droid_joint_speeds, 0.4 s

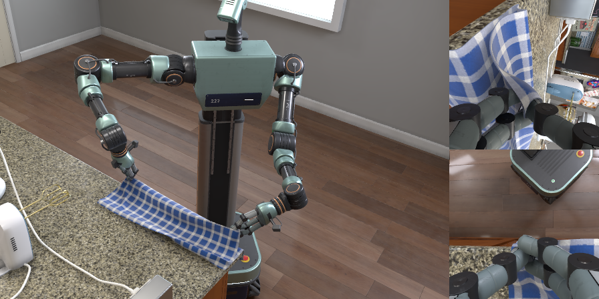R joints -19 96 113 103 -84 -27, 321 -430 978, -31 15 -94, 66 74 -10, 0, tips 0 -4 145, 12 3 147, -12 8 147. L joints 37 -11 59 58 -73 109, 656 -78 976, 24 -91 -34, 18 -30 93, 0, tips 0 6 146, 12 -5 149, -12 2 146. Torso joints 739. Camera 1742 -362 2061, -81 17 -56, 17 98 6

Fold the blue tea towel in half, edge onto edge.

[0.00, 0.00, 0.00, 0.00, 0.00, 0.00, 1.00, 0.000, 0.000, 0.000, 0.000, 0.000, 0.000, 0.000, 0.000, 0.000, 0.00, 0.00, 0.00, 0.00, 0.00, 0.00, 1.00, 0.000, 0.000, 0.000, 0.000, 0.000, 0.000, 0.000, 0.000, 0.000, 0.000]
